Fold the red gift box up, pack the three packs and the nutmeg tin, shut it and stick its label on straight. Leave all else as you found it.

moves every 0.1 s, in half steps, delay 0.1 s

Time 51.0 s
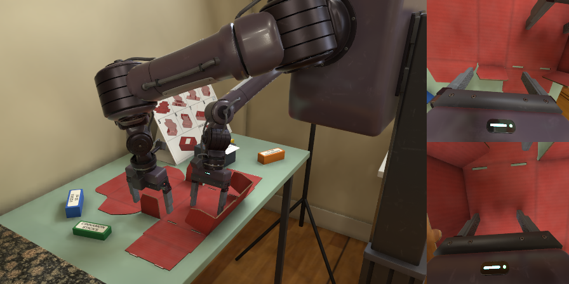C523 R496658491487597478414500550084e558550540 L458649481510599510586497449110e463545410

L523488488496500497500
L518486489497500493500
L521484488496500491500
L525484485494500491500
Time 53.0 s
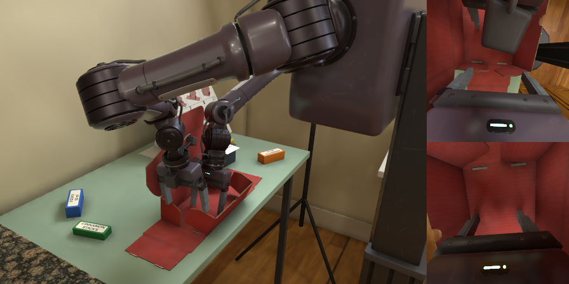C523 R496658491487597478414500550084e558550540 L484640466516598507586490450110e460543395

L518522489494498511500
L514526490502500513500
L503526494
L492528498501498504493
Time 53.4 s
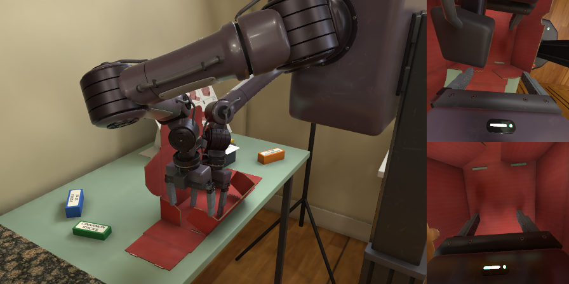C523 R496658491487597477414500550084e558550539 L487641465506600505587497451110e460544397

L485526503503498507500
L478524508504498509489
L476524510
L480526506504500511500
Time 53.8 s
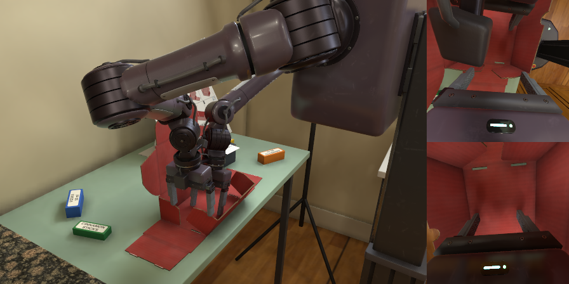C523 R496658491487597477414500550084e558550539 L487640466507600505587497451099e460544398

R506514501
R508498502500502500460
R515470507500506500460e514482521
R520440514500510498460e522466533
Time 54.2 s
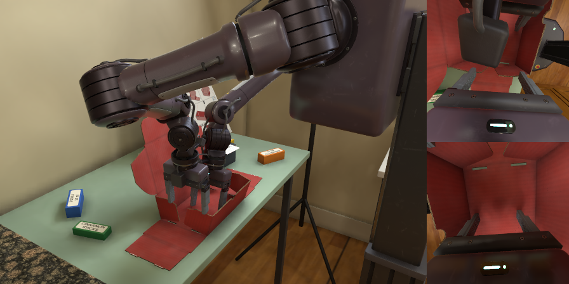C523 R497658491487597478414500551084e559550540 L484640467503600507587501451097e460544398

R525430527501520496500e532464537
R530434536502530492500
R531440541504536491460
R532446543504538491460
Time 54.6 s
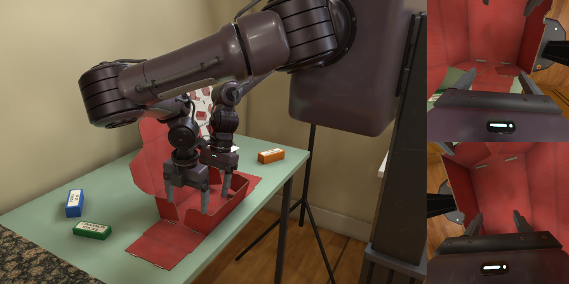C523 R502644497486597480423502563060e566543548 L484640467502600507587502451097e460544397

R534456547502536492460
R535468552502536492460
R536484558504536491500
R537498564504536491500e538486513
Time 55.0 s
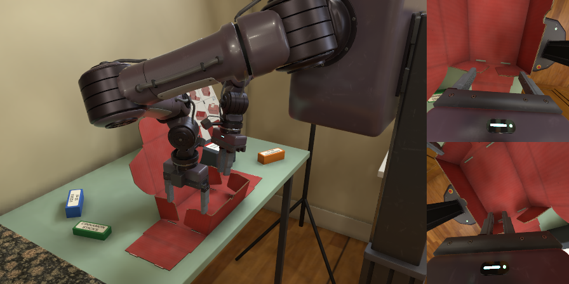C523 R509635506487598485441504581019e576538554 L484640467502600507587502451097e460544397

R538506568502536490500e540490512
R538510568502536492500e541492510
R536516566503538493500
R534518566504538491500
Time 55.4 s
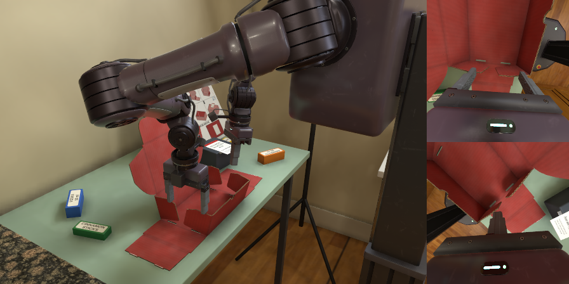C523 R519634522491599491469506595000e586536556 L484640467502600507587502451097e460543397

R533526563504536491500
R531532563503536493500
R527536562503536493500
R527536562504536491500
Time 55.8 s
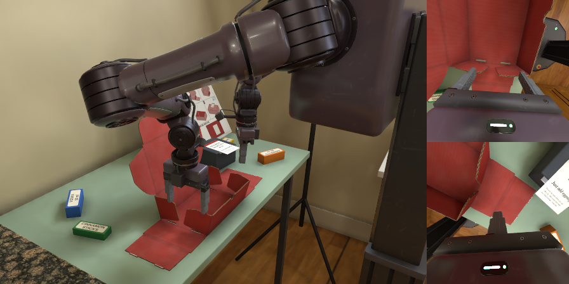C523 R526640536496600496498504600000e592536557 L484640467502600507587502451097e460543397

R525538560504536491500
R525540560503536493500e496510497
R523544551503536493500e489512496
R517546538503534493500
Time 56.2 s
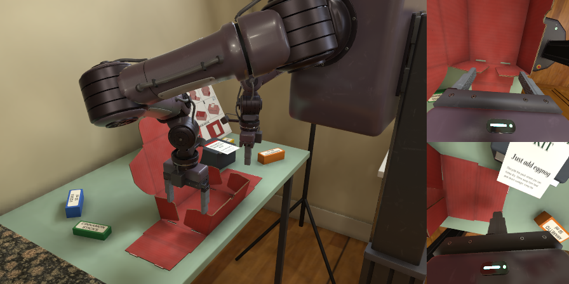C523 R532649550501600498526501596000e593539556 L484640467502600507587502451097e460543397

R510538520503524494500
R503526507501514496500
R502514502500508498500
R500506500
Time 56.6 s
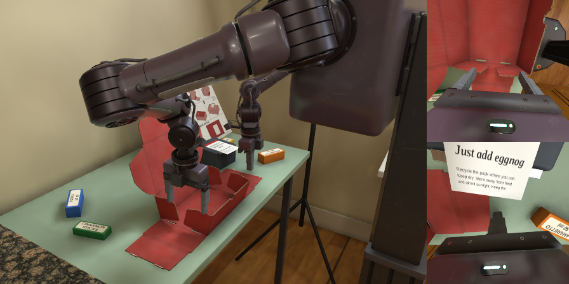C523 R535657556506600499544499590000e590543555 L484640467502600507587502451097e460543397

hold
R498500498
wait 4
R498500498
hold
hold
hold
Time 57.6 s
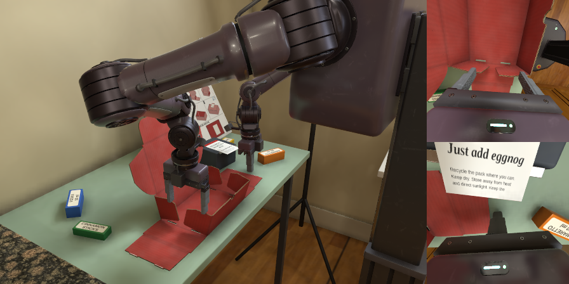C523 R535658556506600499546498589000e590543554 L484640467502600507587502451097e460543397

R493506493500502500500
R489512486502502500500
R490510488
R495504493
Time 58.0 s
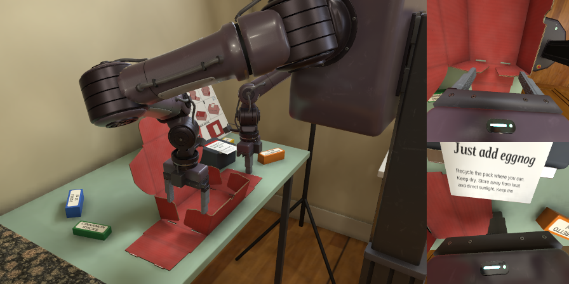C523 R534659554506600500546498589000e588544554 L484640467502600507587502451097e460543397

R494502491
R492502488
R494500491
R494498491500500502500
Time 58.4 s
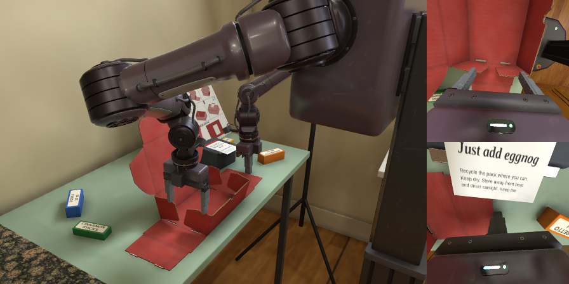C523 R534659554506600500547497588000e588544554 L484640467502600507587502451097e460543398

R494496491502500513500
R494494491505498525500
R494488491504498533500
R492484488499500536500
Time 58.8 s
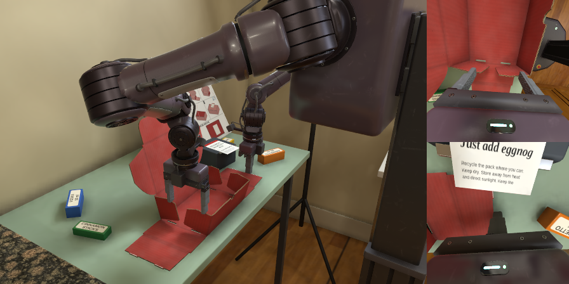C523 R533659554494600504547499588000e594543555 L484640467502600507587502451097e460543397

R492480486488500532500
R491478484477500524500
R489478482472500519500
R488476479470502519500
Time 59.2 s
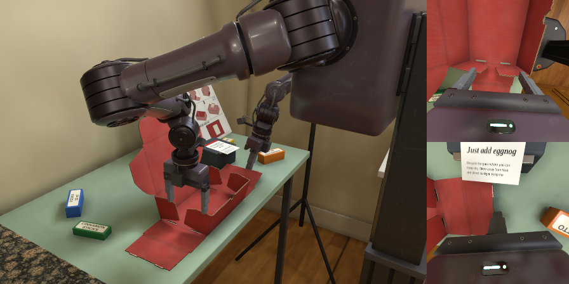C523 R533655553473596495547518587000e608540555 L484640467502600507587502451097e460543397

R485474475469500514500
R483474472470498508500
R480476468471496503500
R477482461472494497500e466502506
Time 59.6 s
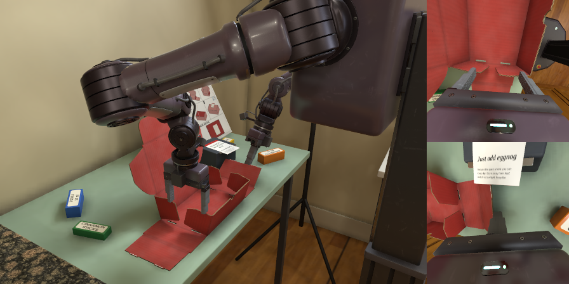C523 R531649550465590475545540580000e612538555 L484640467502600507587502451097e460543397

R475486459477494493500
R475492459481494490500
R479510463488494489500
R481526470493494493500
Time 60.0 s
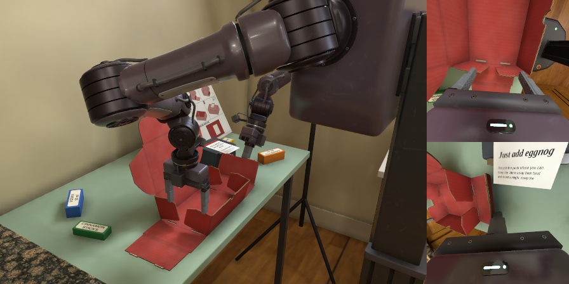C523 R527647542472587460545549575000e605539556 L484640467502600507587502451097e460543397

R485538475
R490540486
R496528491
hold
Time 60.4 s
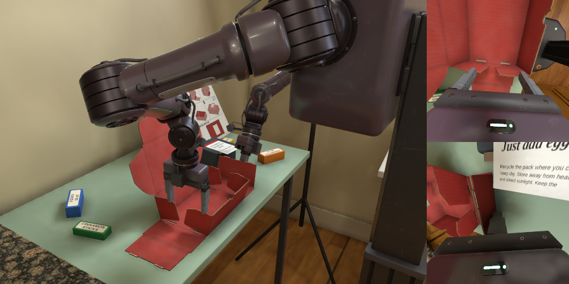C523 R524654539474587457544550575000e598544554 L484640467502600507587502451097e460543397

R496490489
R492474486
R490464480
R486458475498500500515
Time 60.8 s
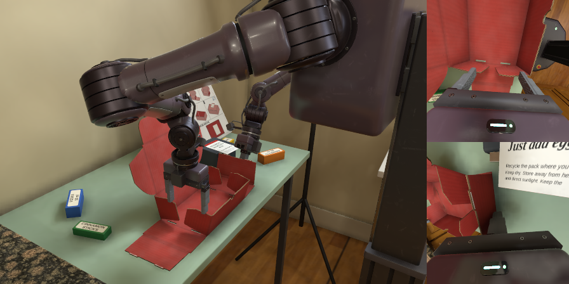C523 R524651538474587458544549575000e598543555 L484640467502600507587502451097e460543397

R486460479493500503500
R488462488489500506537
R491464496488500508500
R491468502488500508540
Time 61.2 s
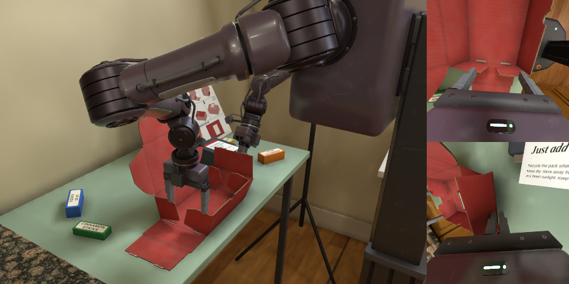C523 R522643535472584453543554572013e601541555 L484640467502600507587502451097e460543397

R491474502489500506539
R492482500491500504536
R486494489495500503500
R480508478e484504499
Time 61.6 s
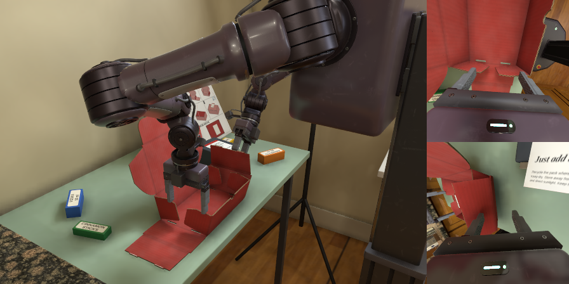C523 R520638535469579447541561568070e602540556 L484640467502600507587502451097e460543397

R475518471
R475520471 L500530492498498500493
R475520471 L502530492498498498500
R475516471502500498497 L502530492498500498484
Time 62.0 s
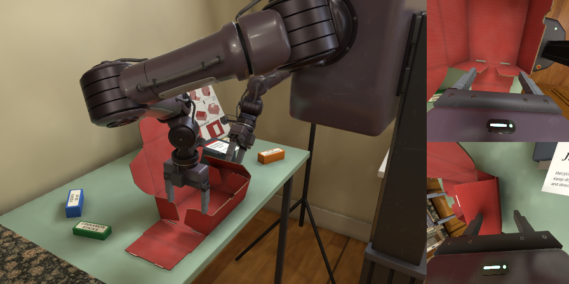C523 R515641529468579447540562568070e598542555 L484640467502600507587501451097e460543398

R472508468512500492500 L502530492497500495500
R474500466523502486500 L502526492496500497495
R474494464529500485491 L502526492498500498500
R478494467530500483489 L502524492498500498500
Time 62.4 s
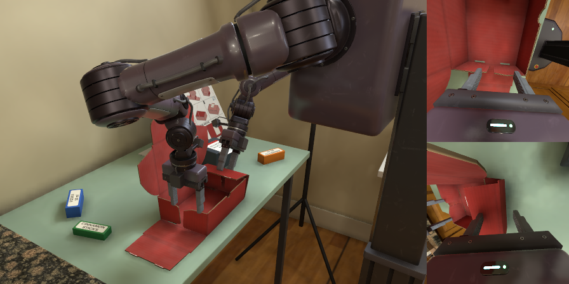C523 R510643523474586456544551574062e593544554 L484641468505600505587498451072e460544398

R481496474525500485500 L502526492496500497500
R481500480521500488500
R486500487514500492500
R493500493507500495500
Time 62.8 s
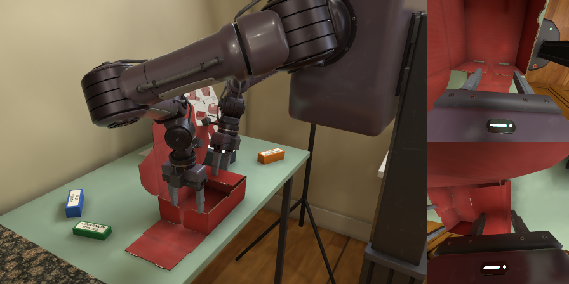C523 R505642517483594472548533581056e583544553 L484641467507600504587496451071e460544399

R499502496
L499524494498500498500
hold
hold
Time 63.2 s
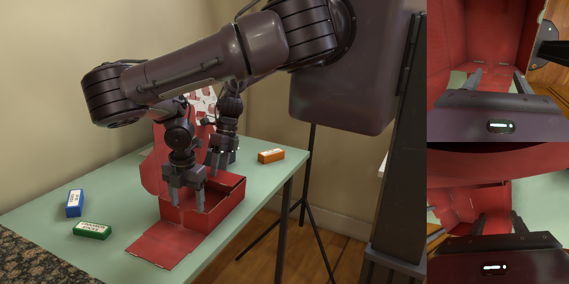C523 R505642517484595473549531582056e581544553 L484641467508600504587495451071e460544399

R498508498509502504506
R499514496520504510500e504500501
R500516498524506511500
R500516502527506509497
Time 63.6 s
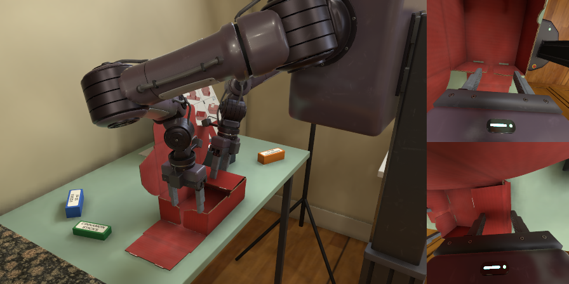C523 R505644516479596483549525583060e581544553 L484641467508600504587495451071e460544399

R500518502531504510500
R502518502533504510486
R502518502533502508500
R503518505535500507494
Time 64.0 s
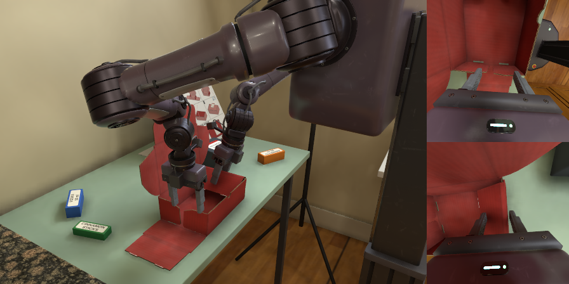C523 R505647517471596506551510586049e581546552 L484641467508600504587495451071e460544399

R503520505535500507500
R505520507536500505500
R504518511536498505500
R506514511534496504460e469510484
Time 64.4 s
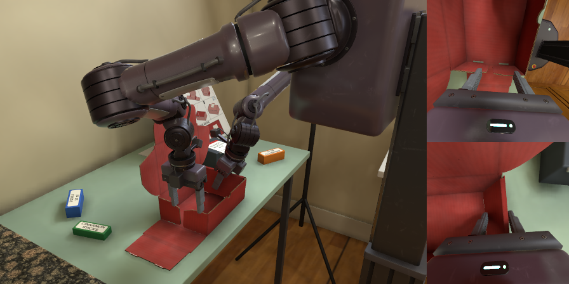C523 R506651518467589531551489586045e577550549 L484641467508600504587495451071e460544399

R506510509522498504460
R503506507506500501490
R503508505495502503490
R504508503487502506490
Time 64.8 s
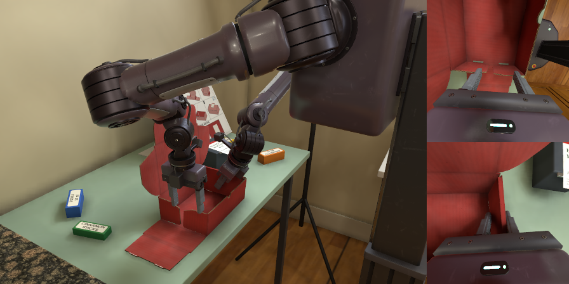C523 R507652520463584539550482585027e573550548 L484641467508600504587495451071e460544399

R502508500480500510490
R498498502479500514473
R501496504486502508500
L499524494
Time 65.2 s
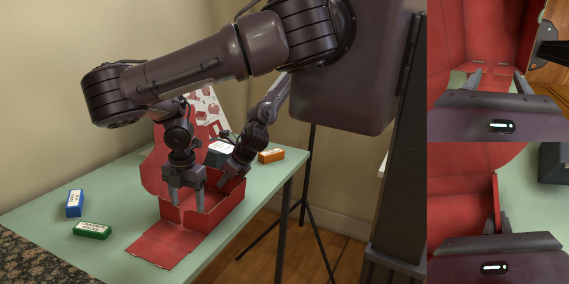C523 R507652520456586526550500586009e578545552 L484641467508600504587495451071e460544399

hold
R498498500500500500500
hold
hold
R500510500500500500504
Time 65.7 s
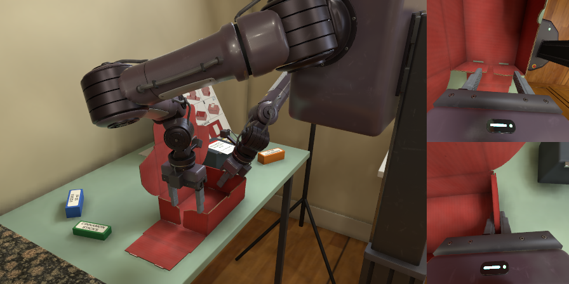C523 R507652520456586526551500586009e579545552 L484641467508600504587495451071e460544399

R500522502e489508494
R502530502e485510491
R502540502500500500510e486516489
R502538502500502500503 L499524496498500502497
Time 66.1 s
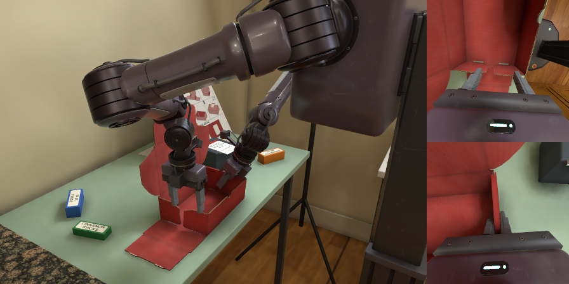C523 R507654521455585526550500586010e578545551 L484641467508600504587495451072e460544399

R499528504500502500500
R499530506
R499530506 L499524496500500500500
R497530506
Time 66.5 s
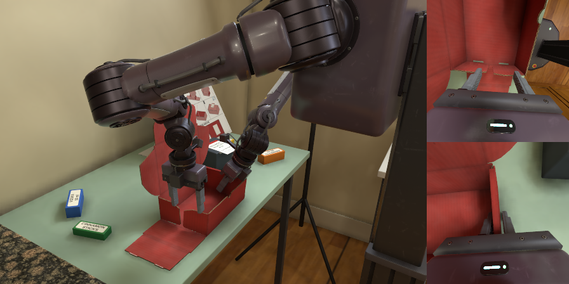C523 R508656520457587524551501586013e578546551 L484641467507600504587496451071e461544400

R497530507 L499524494500500500503
R497530507
R497528507 L499522494
R495518505 L500514492
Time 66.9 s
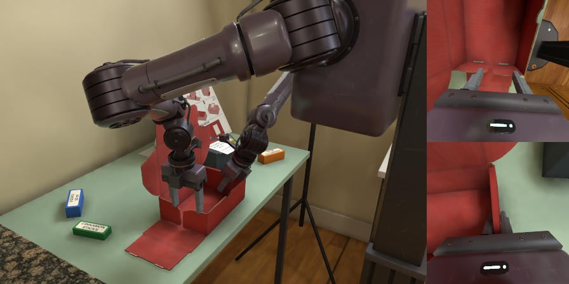C523 R508656520458587524551501586013e578546551 L484641467508600505587495451067e461544399

R493508503507500507495 L500502490498498502493
R493506503 L499484482498492502500
L497468475498484502493
L490472468498476502500
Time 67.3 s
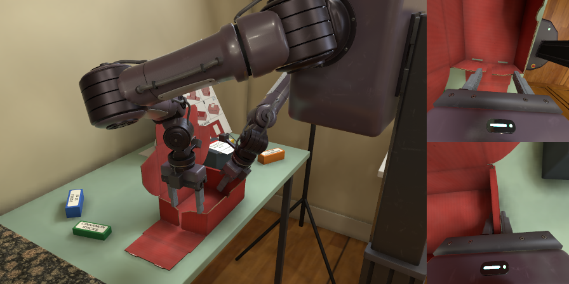C523 R508656520457587524550500586013e578546551 L484641466508600504588495453070e460544397

L485488460498470502493e497486465
L482496458498466502493
L479498461496464501500
R500510500502502502497 L479504463496464501500
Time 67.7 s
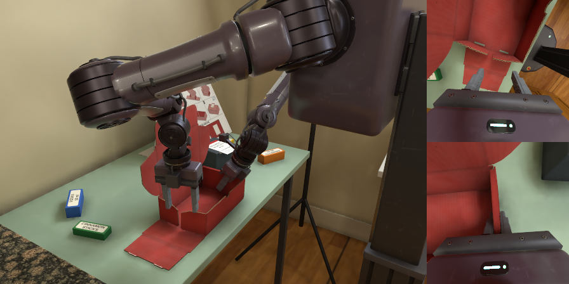C523 R507656520457586525550500586010e578546551 L481636457506600503597495474063e459541388

R500510500502502502497 L478508465496466501500
R500510500503502505497 L477510469498466502493
R500510500503500505497 L475512471498464502493
L473516470496464501500
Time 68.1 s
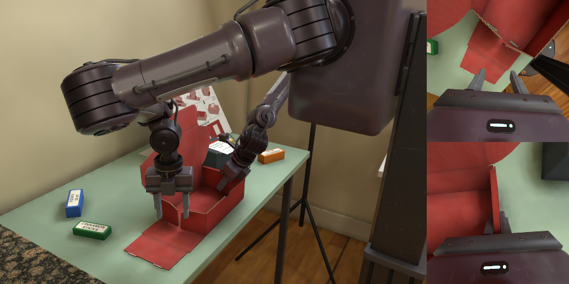C523 R507656520457587525551500586010e578546551 L475637450504600502600496501055e460541381

R500510500 L472520474496466501500
L472522474496466501493
L474522475498466502500
L472522476498464502500
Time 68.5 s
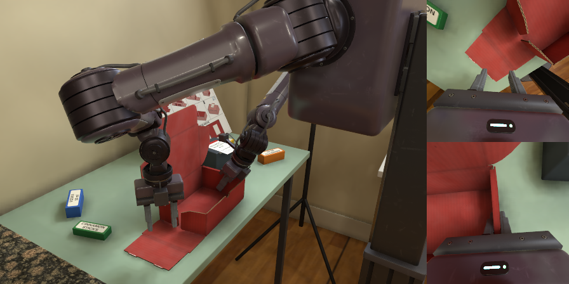C523 R507656520457587525550500586009e578546551 L469642444503600500596497528048e461542377

L472524476496464501500
L472522476496466501493
L472522474498466502500e501500494
L474524477498466502493
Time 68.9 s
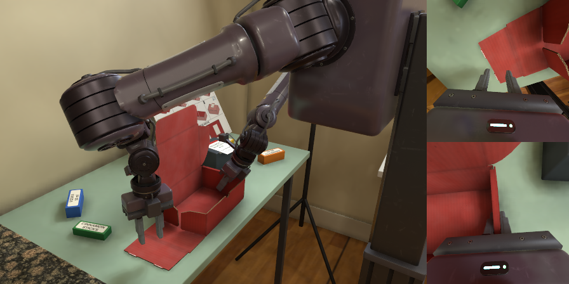C523 R507656520457587525550500586009e578546551 L463647439503600498585499553034e462543374

L477526479498466502500
L483530482496464501493
L486530487496466501500
L493526493498474500493
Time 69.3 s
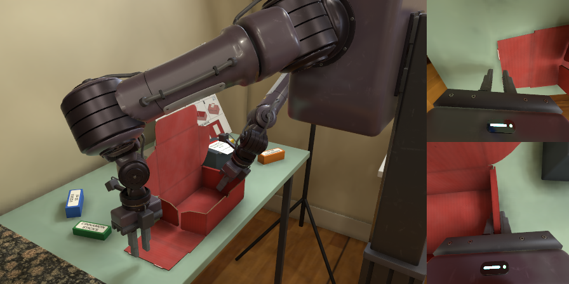C523 R507656520457587525550500586009e578546551 L457653434503600496567501574020e463545374

L499520496500482500500
L502512498500490502495
L500504500500496502500
L500500502500498500497
